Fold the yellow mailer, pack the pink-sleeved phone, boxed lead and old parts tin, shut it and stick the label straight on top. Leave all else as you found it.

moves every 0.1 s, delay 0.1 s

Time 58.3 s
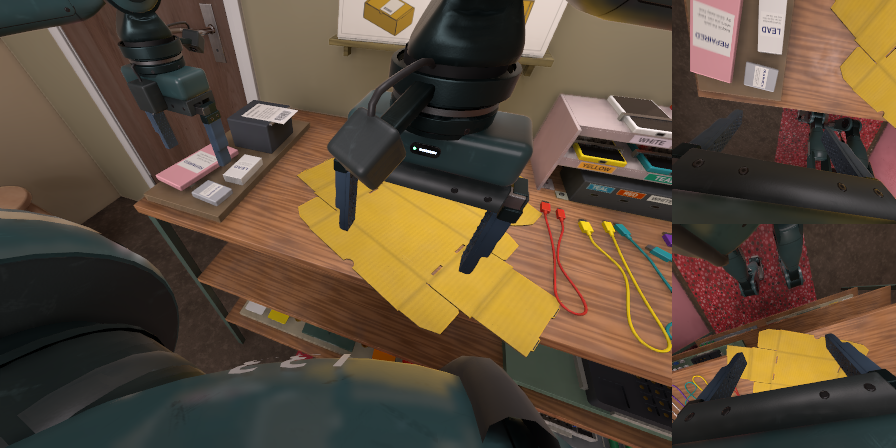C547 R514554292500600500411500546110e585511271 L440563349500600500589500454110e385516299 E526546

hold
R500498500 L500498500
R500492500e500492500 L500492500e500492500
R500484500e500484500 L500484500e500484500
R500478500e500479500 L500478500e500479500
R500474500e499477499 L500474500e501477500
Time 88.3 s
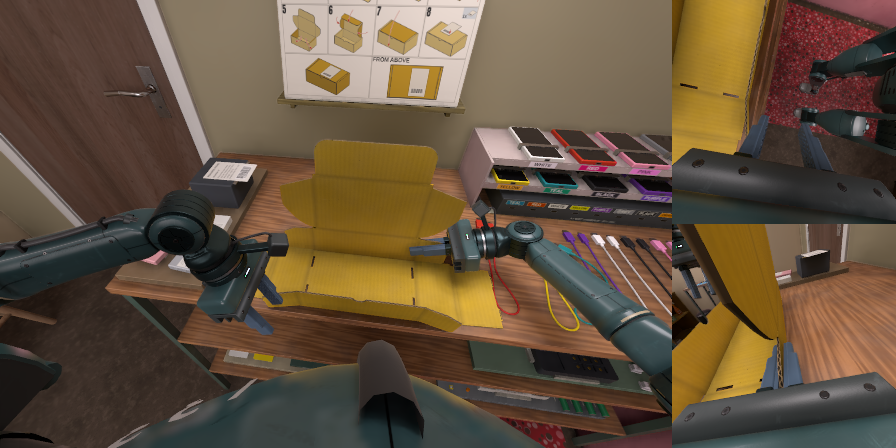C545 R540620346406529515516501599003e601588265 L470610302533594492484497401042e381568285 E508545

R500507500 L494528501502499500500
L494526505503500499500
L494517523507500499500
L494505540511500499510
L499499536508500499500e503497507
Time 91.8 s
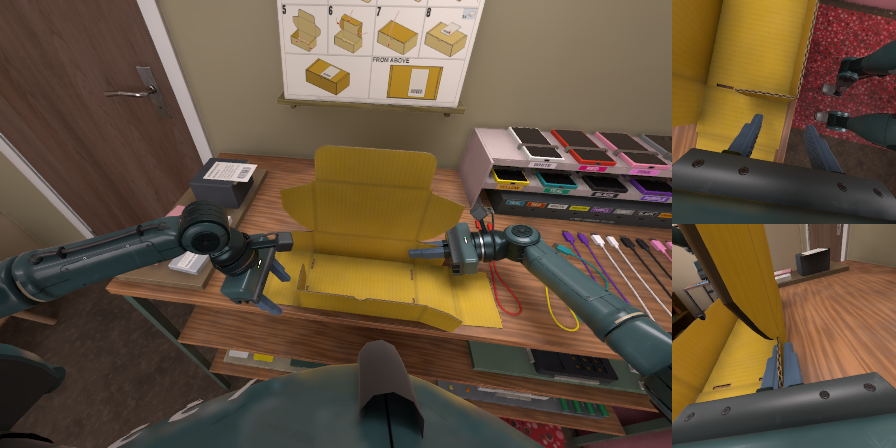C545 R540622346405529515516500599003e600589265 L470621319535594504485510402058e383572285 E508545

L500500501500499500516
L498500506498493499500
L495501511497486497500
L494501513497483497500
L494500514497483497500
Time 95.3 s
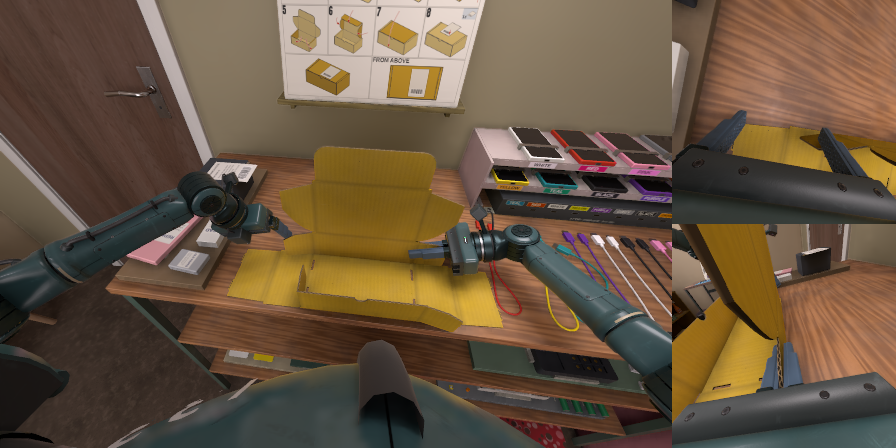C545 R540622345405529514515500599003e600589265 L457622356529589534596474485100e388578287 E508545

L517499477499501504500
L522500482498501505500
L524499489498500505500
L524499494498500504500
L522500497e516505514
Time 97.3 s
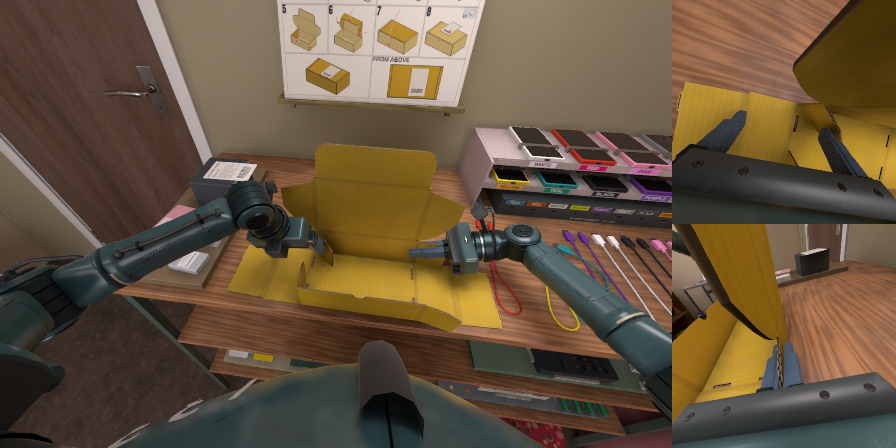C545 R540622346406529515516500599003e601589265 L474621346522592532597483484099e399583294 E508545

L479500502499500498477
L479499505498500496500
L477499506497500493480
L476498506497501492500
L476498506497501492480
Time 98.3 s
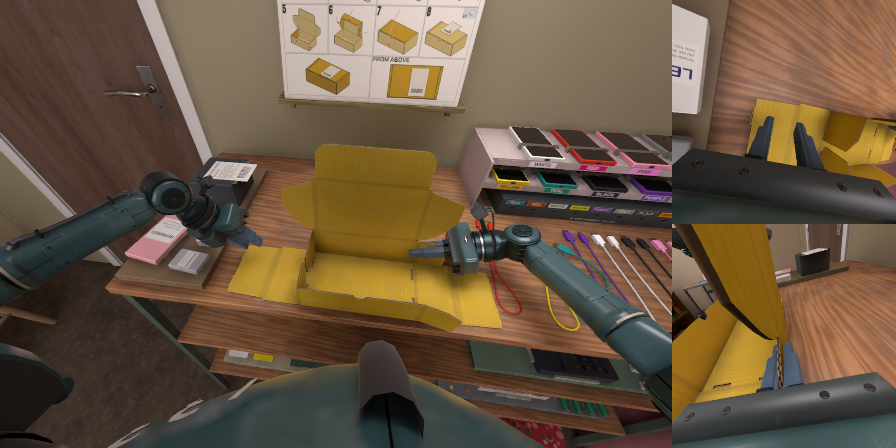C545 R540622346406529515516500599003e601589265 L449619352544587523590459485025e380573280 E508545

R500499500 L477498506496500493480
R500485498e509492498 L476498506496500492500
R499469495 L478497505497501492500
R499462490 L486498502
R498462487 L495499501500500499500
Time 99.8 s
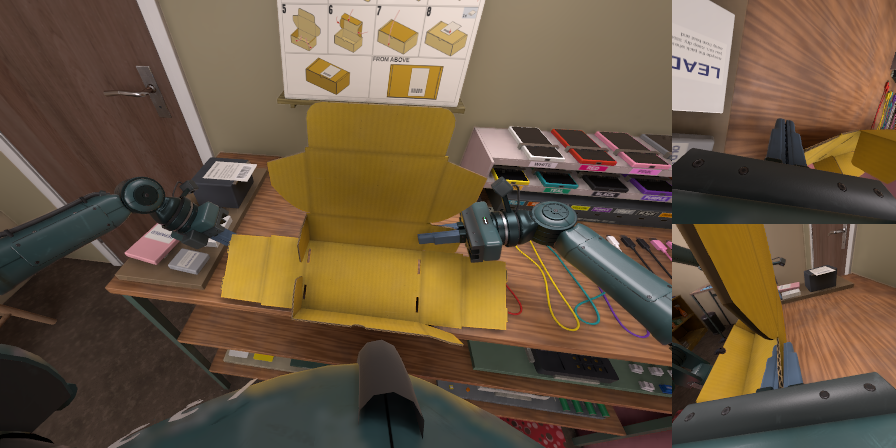C545 R539602339406530514515500599003e611582258 L444618350556581518583446486005e376570276 E508545

R502531516 L508490491
R502533514 L514488496499500500523
R501534510e487509506 L523485501
R500531505 L531483503500500499523
R500519502 L532484501500500496500
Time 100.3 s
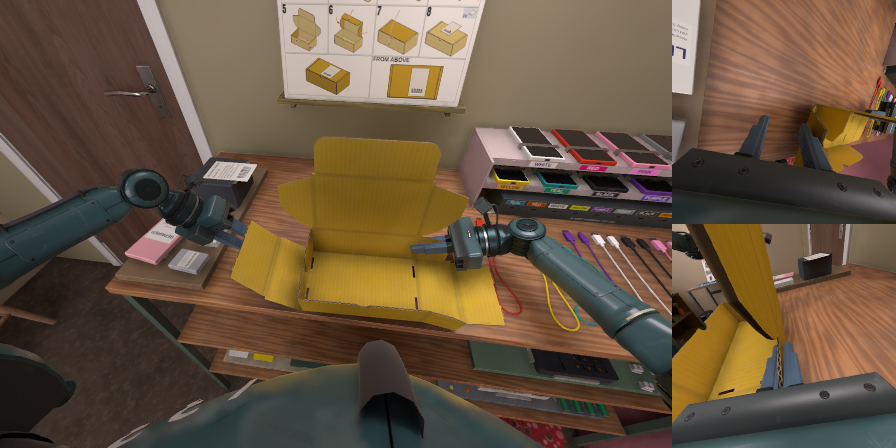C545 R540619345405529514515501599003e602587265 L452611347556581517583446487046e376569277 E508545

L530487498499500493526
L526494496499500491500
L524502497499500490524
L523508496499501491500
L525511496499501493500
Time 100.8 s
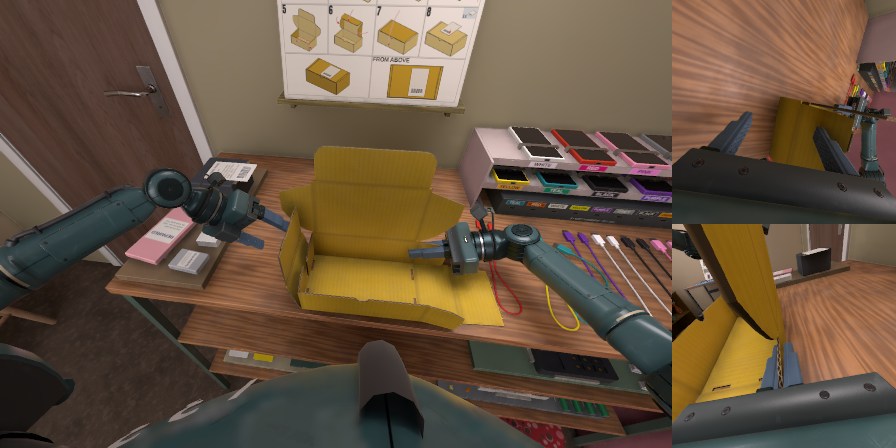C545 R540622346405529514515500599003e601588265 L467608345567573516574434488090e381574281 E508545

L529510496
L532507496500500499484
L530504496500500500500
L525502496500500500470
L520503496500500502500
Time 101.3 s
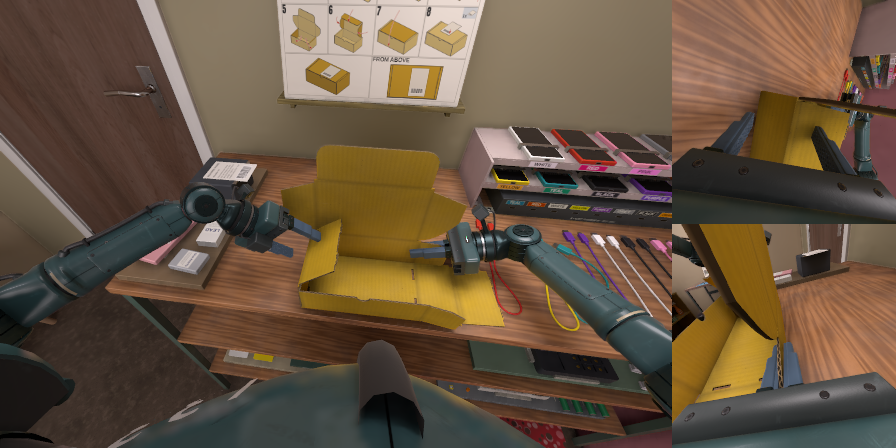C545 R540622346405528514515500599003e601588265 L482612343570569515571431489076e388581284 E508545

L516504497501500505500
L511505498502500509500
L505505499504499513495
L502507500505498516500
L502508500506498516493
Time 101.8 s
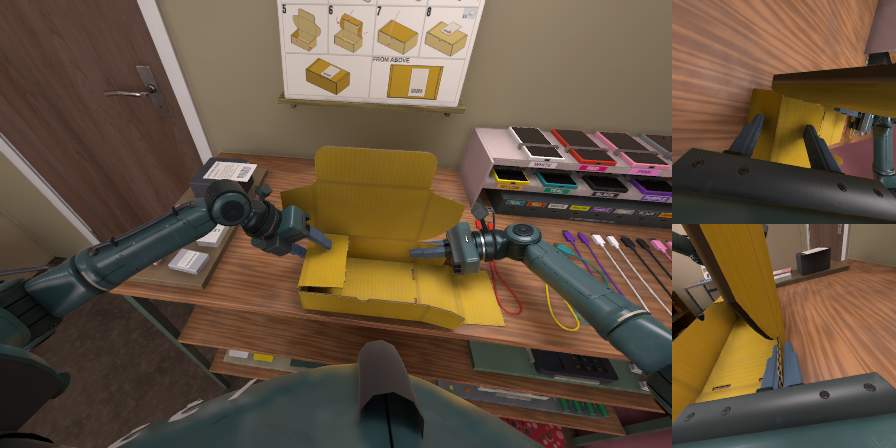C545 R540622346406530514515500599003e601588265 L487614342558579519581443487056e394583289 E508545

L501510500507498515500
L501510500508497514490e511499510
L499512500508497514500
L499513500508498513500
L499511500504499508500
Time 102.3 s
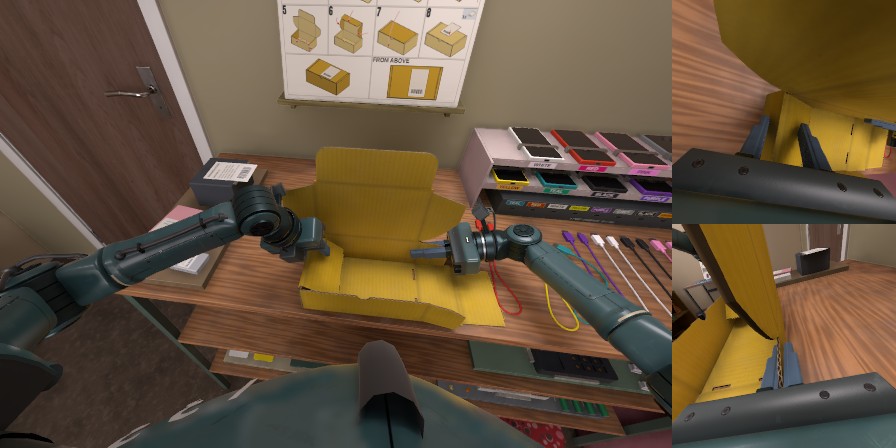C545 R541622346406530515515500599003e601588266 L486618342533588534594471485040e400582296 E508545

L500507500501500503500
hold
L500504500
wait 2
L500504500
hold
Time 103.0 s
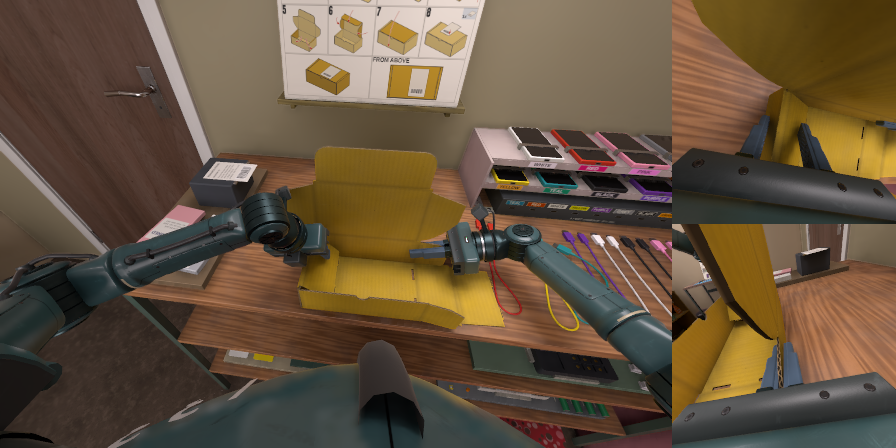C545 R540622346406529515515500599003e601588265 L486619342528588537596476485041e402583296 E508545

L500504500499500500503
L501506500501500505500
L501509500503500511503
L502511500505500515500
L501511500506499516497
L499510500505500515500
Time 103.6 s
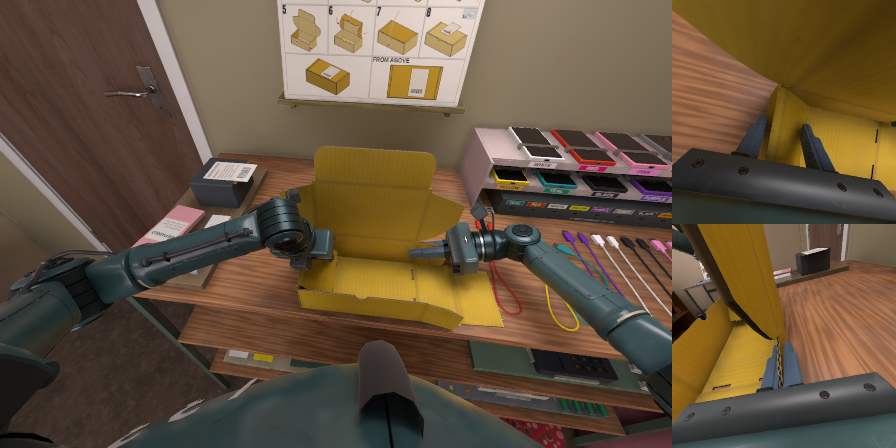C545 R540622346406529515515500599003e601588265 L487621342516589542598490484046e407584299 E508545

L497509501504500514495
L494508501503500513500
L494507500503501513490
L495507500502501507490
L497507500501500498490
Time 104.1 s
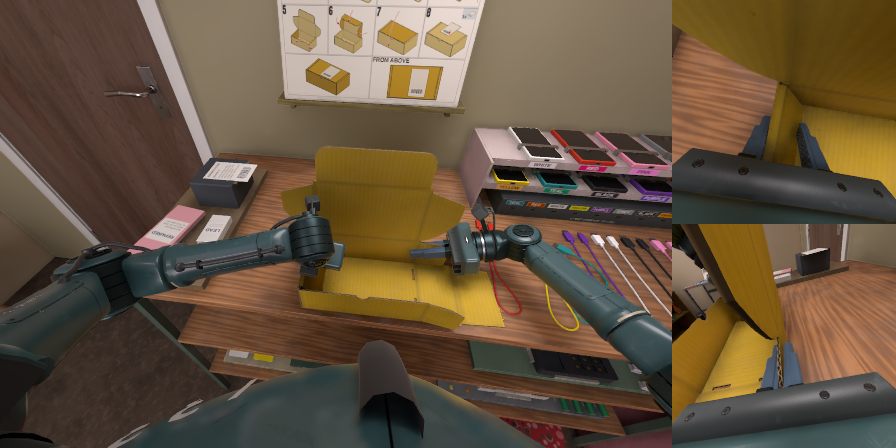C545 R541622346406529515516500599003e601588265 L485623343493586551597517484035e415584303 E508545

L496508501501500494490
L496508500501500492490
L496509500501500492490
L497509500502500492491
L497508500501499495492
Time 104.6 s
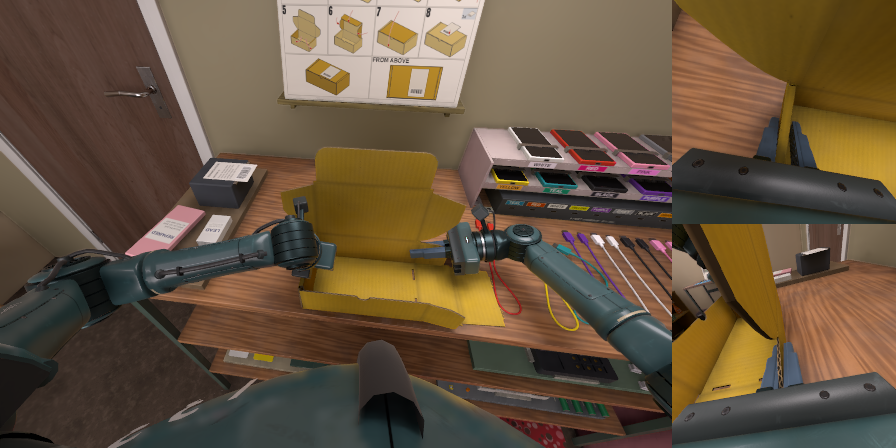C545 R541622346406529515515500599003e601588266 L483623343505585553599504483016e408584300 E508545

L498508500500500499494
L500508499499501500495
L500508499499501500495
hold
hold
L500513502492501500508e502497504
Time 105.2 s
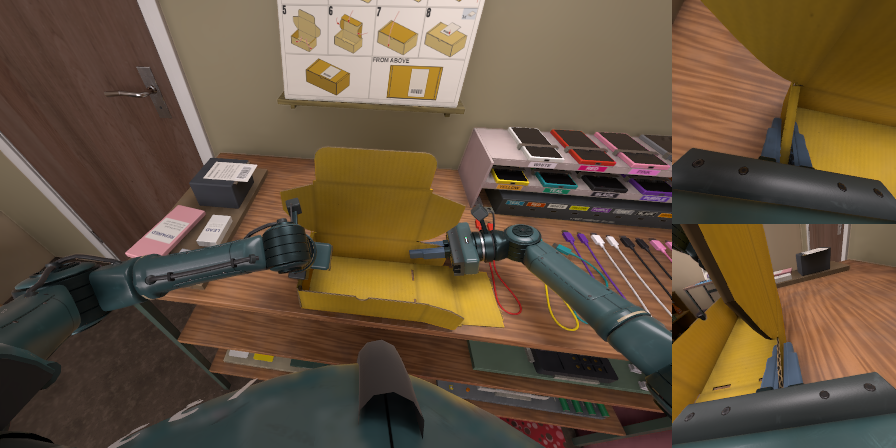C545 R540622346406529515515500599003e601588266 L483623343507583555599501485010e406585298 E508545

L501517504485501501500
L501519502486501501508
L500518501
L500518500
L500519500
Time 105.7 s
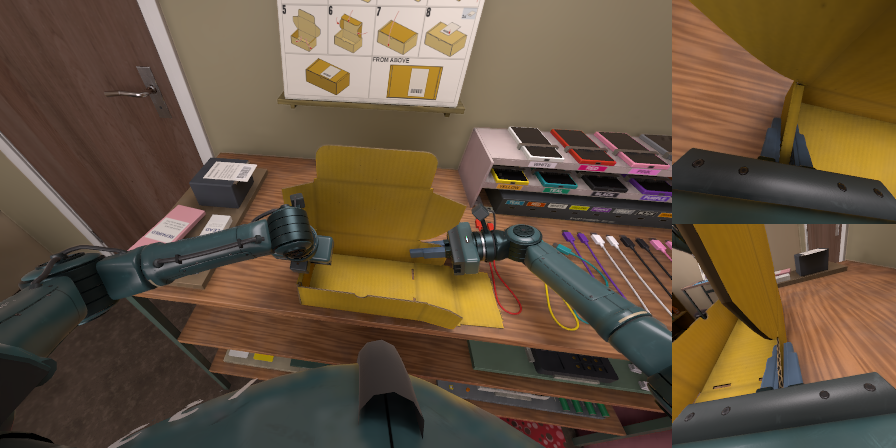C545 R541622346406529516516500599003e601588265 L483625345507590544599500484010e408583301 E508545

hold
hold
L500513500
hold
L500512499498501500490
L501509499
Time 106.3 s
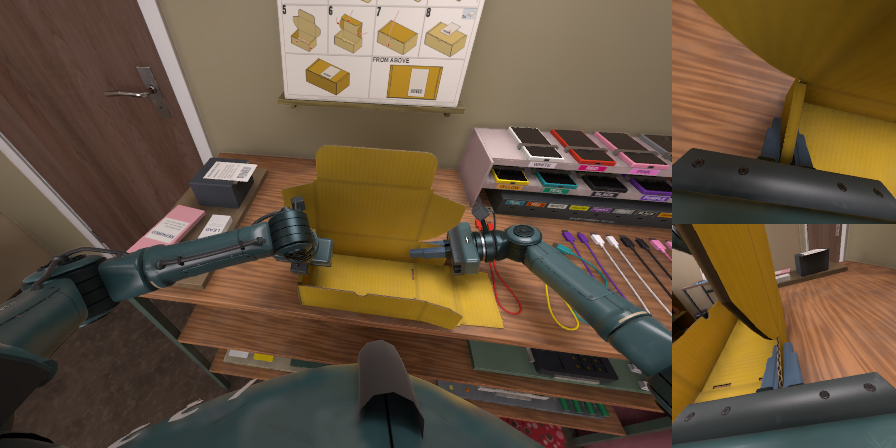C545 R541622346406529516516500599003e601588265 L483627345507590543599500484010e408584300 E508545

R497501500500499500511 L502506499
R498501500
hold
L501505499
R498501500500500500514
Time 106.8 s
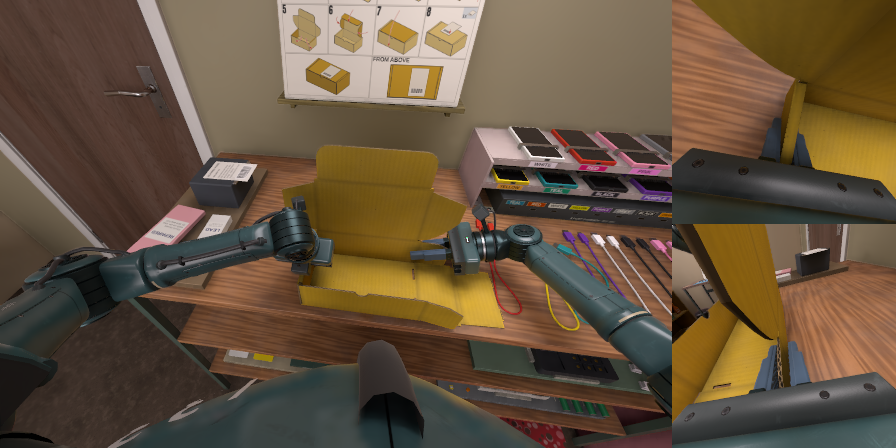C545 R541622346406529515516500599014e601588265 L483627344506590543599501484010e408584300 E508545

R499500500
R504499499499500500518
R521493497
R537488494501499500540
R536488491504496497540
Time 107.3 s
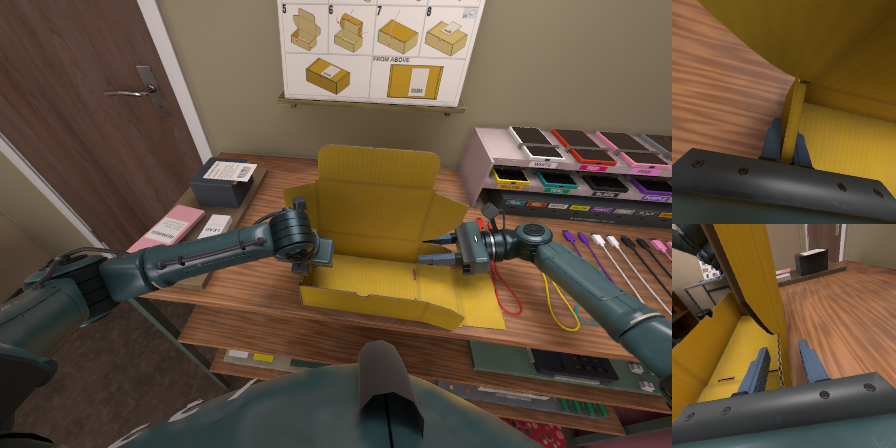C545 R547620344406530515516500599045e603587264 L484627344507590543599500484010e408584300 E508545

R525491489506493493540
R516494489508491490537
R513495489509490489500
R512495489510489489500
R511495489510489489500
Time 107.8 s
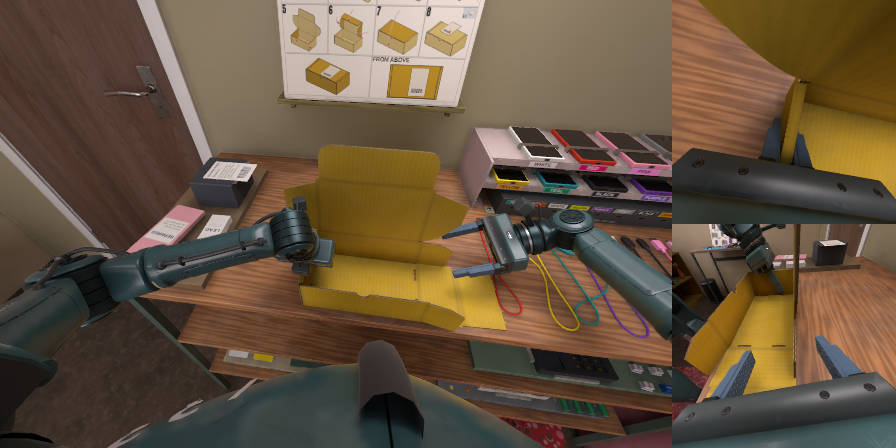C545 R559615338410543506500485599090e610581261 L484627344507590543599500484010e408584300 E508545

R511495489510490489500
R511495489510490489500
R512495488510489489500e511485495
R512495488510489489500
R510495489510490489500
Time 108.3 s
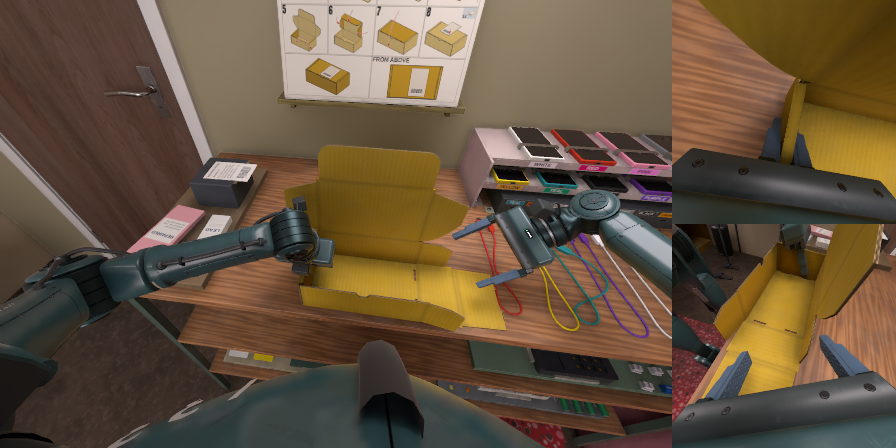C545 R565612332421561499475469592095e616574258 L484627344507590543599500484010e408584300 E508545

R508497489509490489500
R508497489509489489500
R507497488510489490500
R504498485510490490500
R502499483510490489500
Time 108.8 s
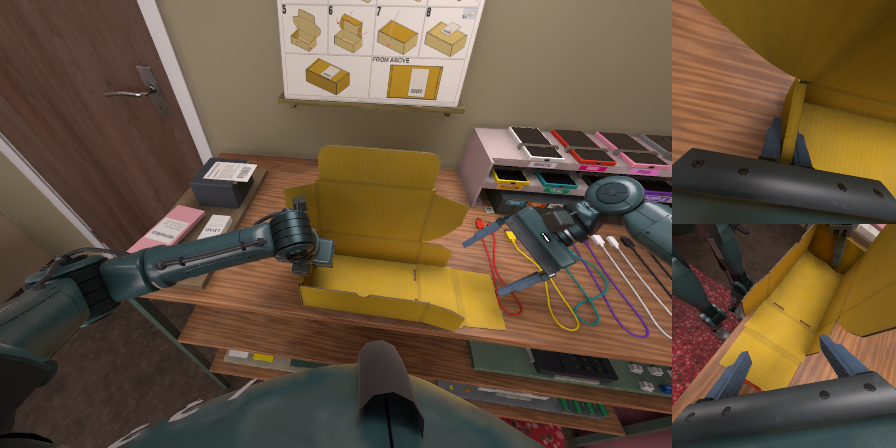C545 R569610325435576497450461577095e620569254 L484627344507590543599500484010e408584300 E508545

R500501481510489489500
R497502481509489489500
R495502480509490489500
R493503479510490489500
R492503479510490489500
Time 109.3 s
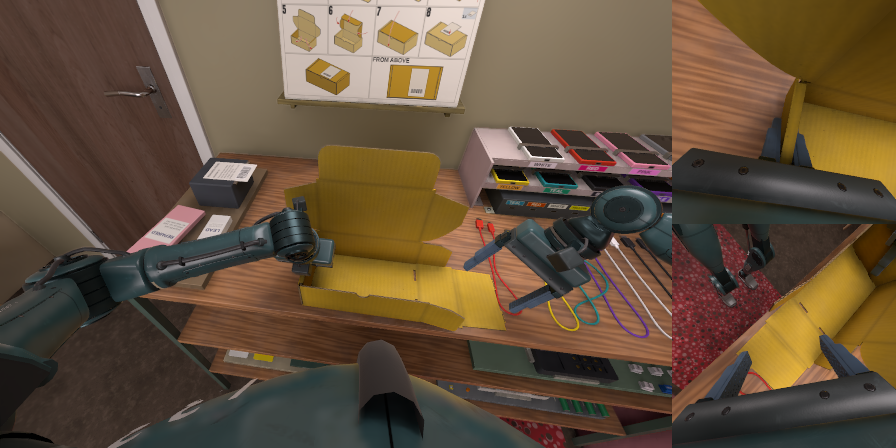C545 R568611314454589502428461558095e625564246 L484627344507590543599500484010e408584300 E508545

R492503480510490490500
R493503480509489490500
R493503480509489489500
R493503480510490489500
R492503480510490489500
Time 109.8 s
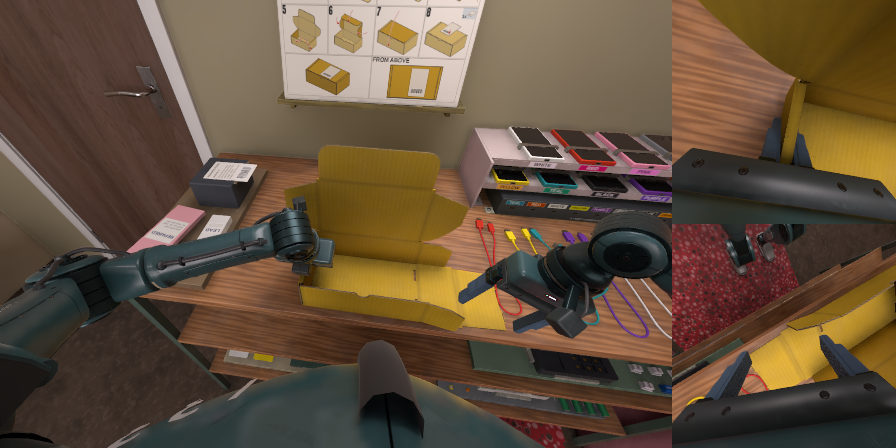C545 R563612303473595512411470535095e627561240 L484627344507590543599500484010e408584300 E508545

R493504482510490489500
R493507486509490490500
R492520492506493494500
R494530501502497497500
R504522519
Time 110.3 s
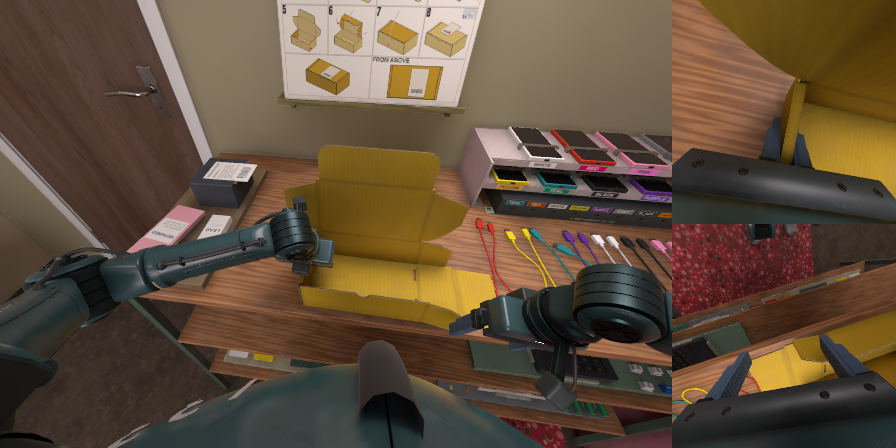C545 R559619295486596523403482516095e627562237 L484627344507590543599500484010e408584300 E508545

R513508535500500500500
R509501536
R499499529500500500500e492506521
R489499525498500500500
R482500522496500500500
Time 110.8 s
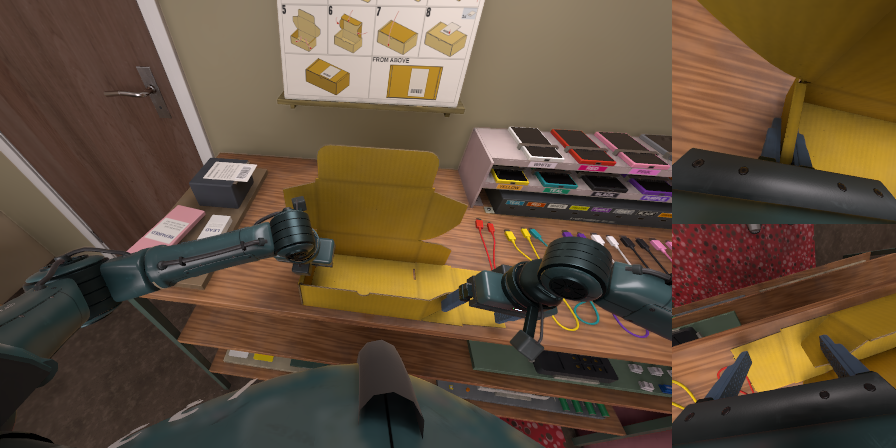C545 R561623311486596522403483516095e624567245 L484627344507590543599500485010e408584300 E508545

R479500517495499501500
R479500511493499501500
R479500505492499501500
R478500501493499501500
R479500496493499501500
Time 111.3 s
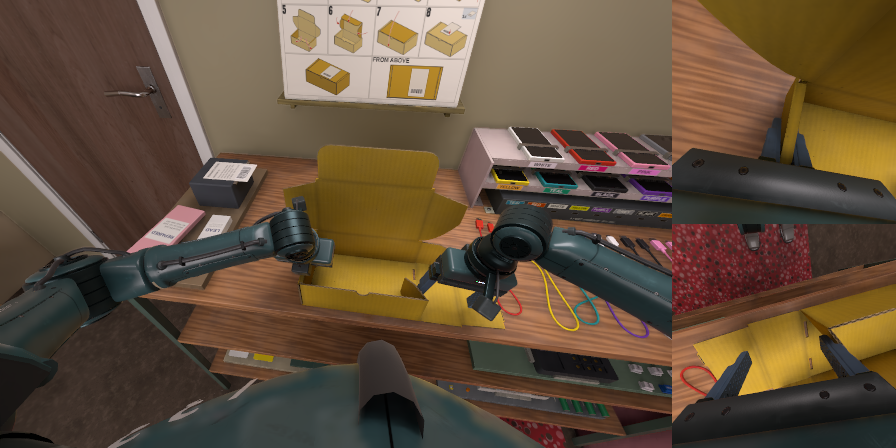C545 R550622317484598510403483516095e615573260 L484627344507590543599500484010e408584300 E508545

R481500492494499501500
R485501490
R488501489
R492501490
R494500492
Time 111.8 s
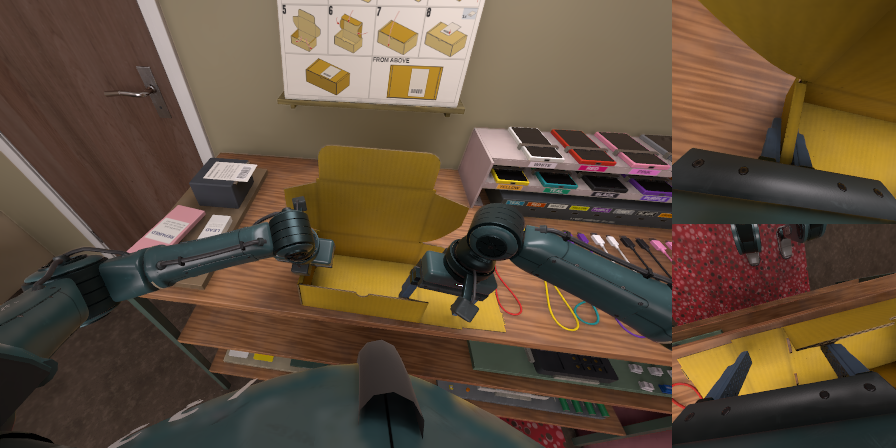C545 R542622313483599504403483516095e610576265 L484627344508590543598500482010e408584300 E508545

R496500495
R498500498499499501500
hold
hold
R506500508
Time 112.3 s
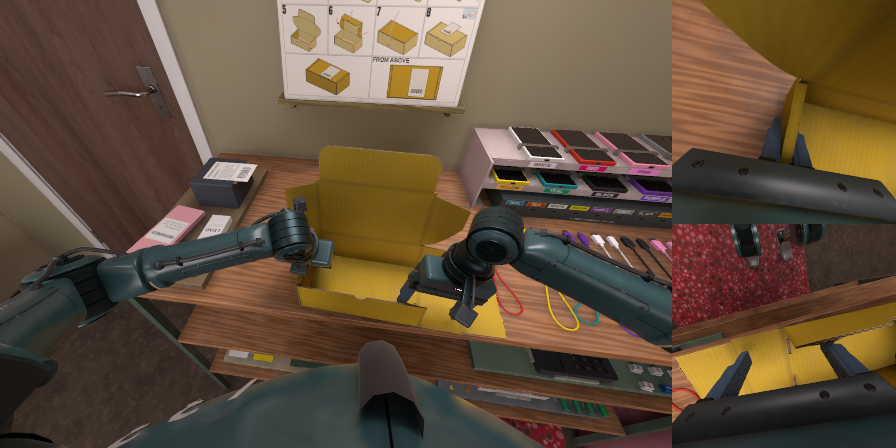C545 R541622311483599503403483516095e610576265 L484627344508590543598500481010e408583300 E508545

R514500516501500500500
R522500517504501499500
R527501511508501499500
R529501503510501499500
R529500498510502499479
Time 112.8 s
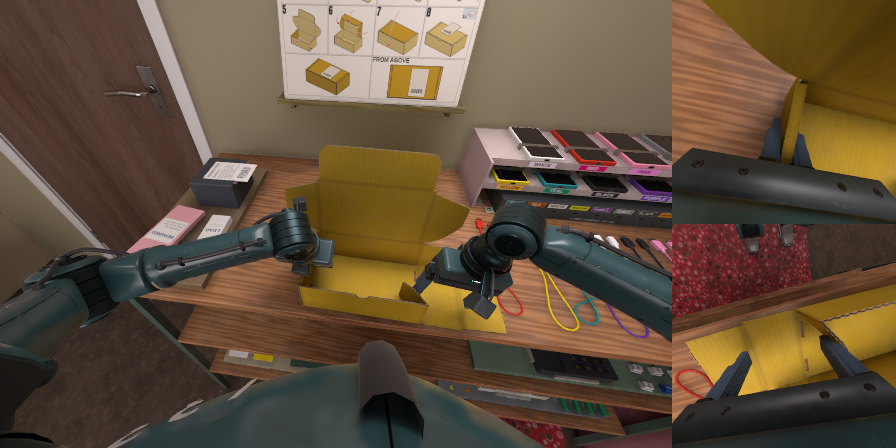C545 R551623317484598511403483516095e614574261 L484627344508590543599500483010e408584300 E508545

R532500501507502499500
R535501508505501499500e515485480
R530501521507501501500
R522500532511502504500
R516500538513503505500
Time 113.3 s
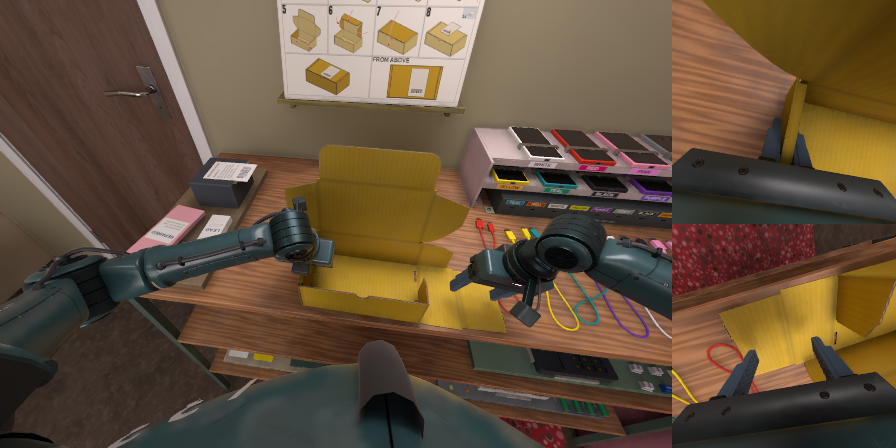C545 R568622322484595526403480516074e622568249 L484627344508590543599500483010e408584300 E508545

R514500542513503505500
R511502543508502503500
R507503539503501501513
R500502524
R495500509501500500525
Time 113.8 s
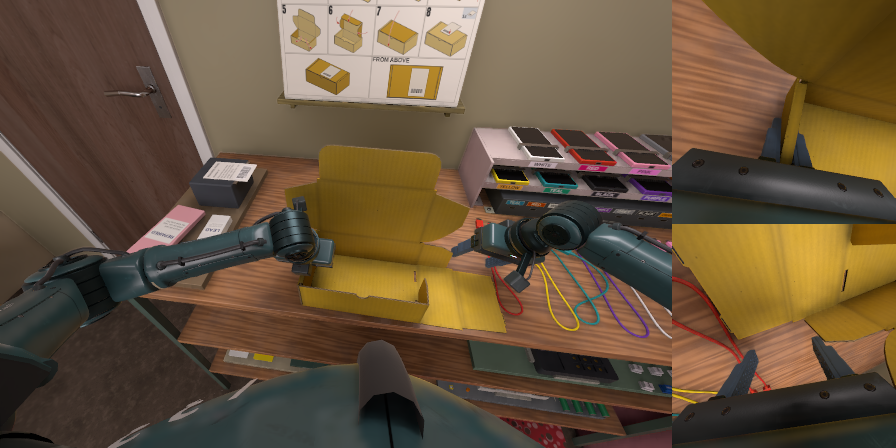C545 R574623343480589541405472516080e620571253 L484627344508590543599500483010e408584300 E508545

R493499502
R493498498500500499500
R494499487
R494500475499500498500
R490500472499500497500
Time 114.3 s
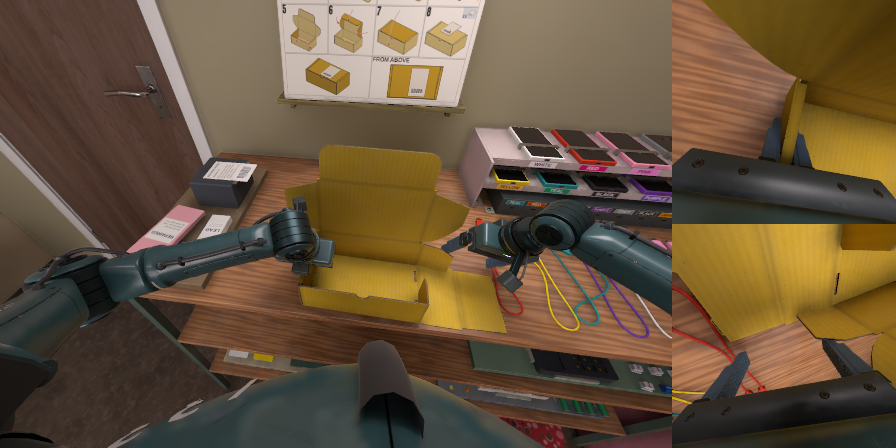C545 R571622340481589541405473515101e619571254 L484627344508590543599500483010e408584300 E508545

R485500475499500497500
R479500482498499496500e497501505
R474500489497499496500e492503515
R473499496497499496500e488507520
R475500500497499497500
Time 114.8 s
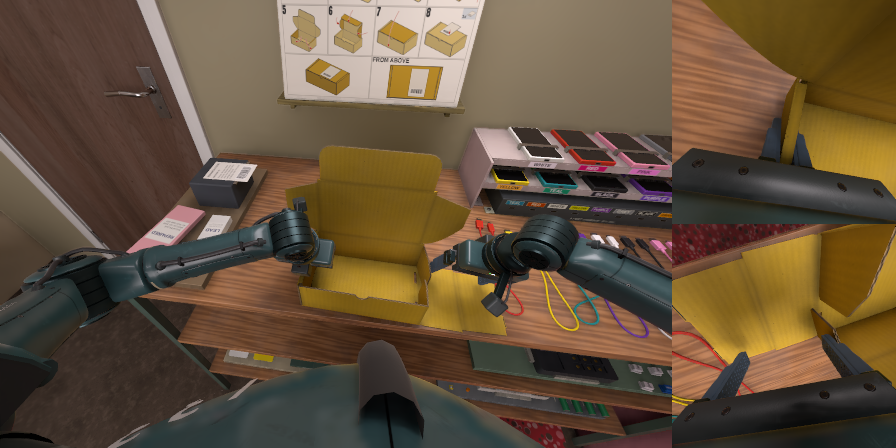C545 R560622330488592538403480516100e619572254 L484627344508590543598500482010e408584300 E508545

R478500503
R481500506
R483500508501500500500
R485500511503500500500
R487500512504501500500
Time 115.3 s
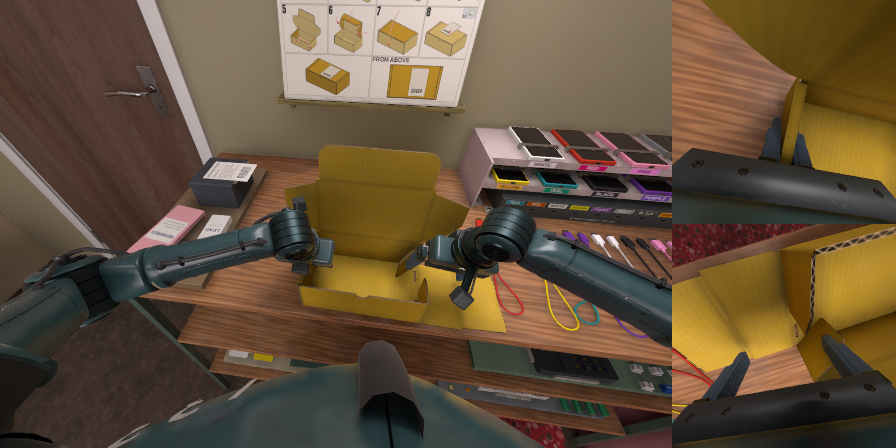C545 R549622333490592538403483516100e612576263 L484627344507590543599500483010e408584300 E508545

R490500513504501499500
R494500512503500499500
R496500510502500500500
R498500506
hold
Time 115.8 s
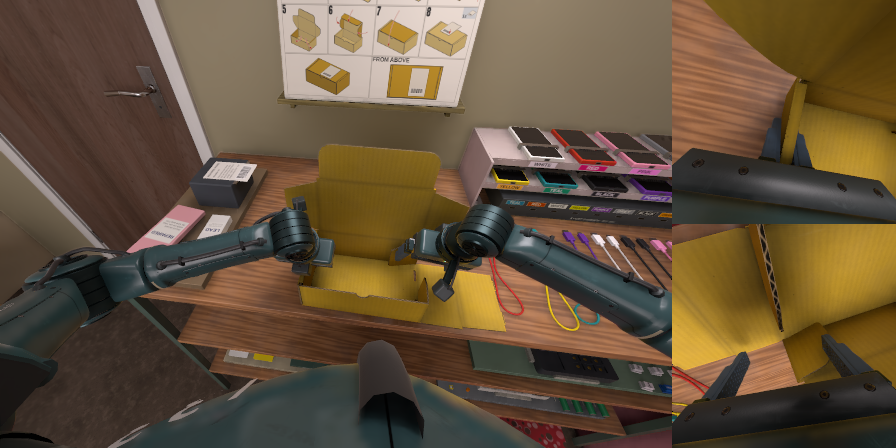C545 R545622339491590543403483516100e608578267 L484627344507590543599500484010e408584300 E508545

hold
R509500493498501500500
R518501485495501501500
R523501484495500501500
R524501487497500501486
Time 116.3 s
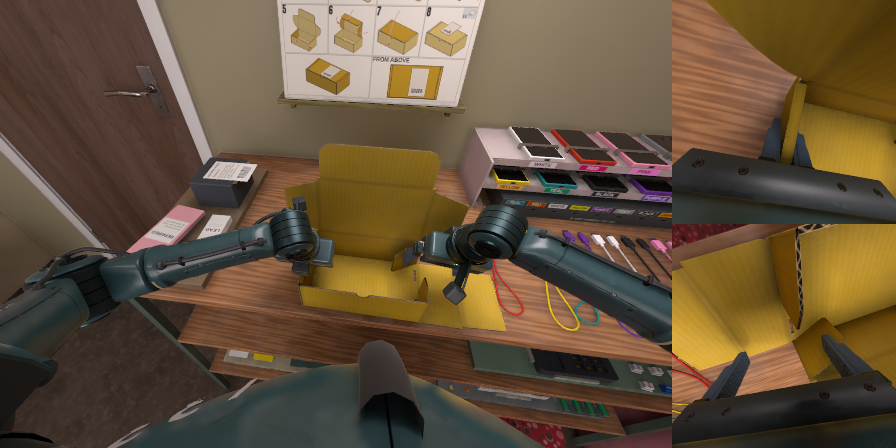C545 R550622335490592539403482517101e610577264 L484627344507590543599500484010e408584300 E508545

R522500492
R521499496500500502473
R522500498500500505500
R523500498499499507476
R524499499499499508500
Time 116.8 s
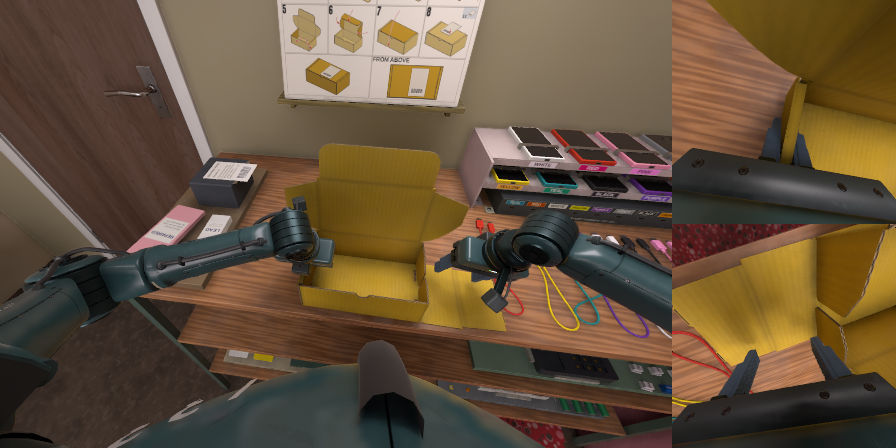C545 R563622331485591537404477517068e618572254 L484627344507590543599500484010e408584300 E508545

R524499499499499509480
R525500498499499509500
R525499498500500508481e510486483
R524499499500500508500
R524498499499499509480
